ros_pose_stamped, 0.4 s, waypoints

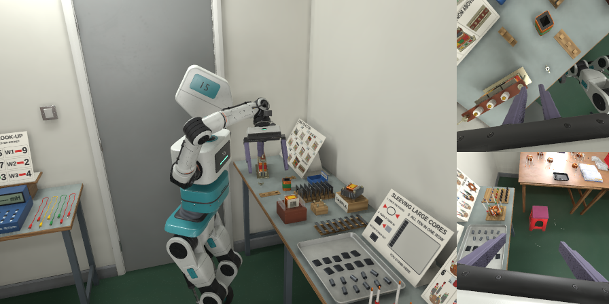R 429 -257 466, 27 -58 -77, -91 -42 0, 128. L 190 521 186, 0 -1 -100, -6 -100 1, 29. Base. Camera 728 -1478 1060, -33 86 -38, 94 33 -5
right_pose: {position: {x: 0.4289, y: -0.2571, z: 0.4664}, orientation: {x: 0.793, y: -0.505, z: 0.288, w: 0.184}}
right_gripper: {position: 0.1280}
left_pose: {position: {x: 0.1902, y: 0.5212, z: 0.1858}, orientation: {x: 1.000, y: -0.028, z: 0.000, w: 0.003}}
left_gripper: {position: 0.0289}
base: {forward: 0.0000, left: 0.0000, turn_left: 0.000}

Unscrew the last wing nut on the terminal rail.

right_pose: {position: {x: 0.4290, y: -0.2573, z: 0.4663}, orientation: {x: 0.793, y: -0.505, z: 0.288, w: 0.185}}
left_pose: {position: {x: 0.1658, y: 0.6180, z: 0.2077}, orientation: {x: 0.954, y: -0.300, z: 0.001, w: 0.001}}
left_gripper: {position: 0.0319}
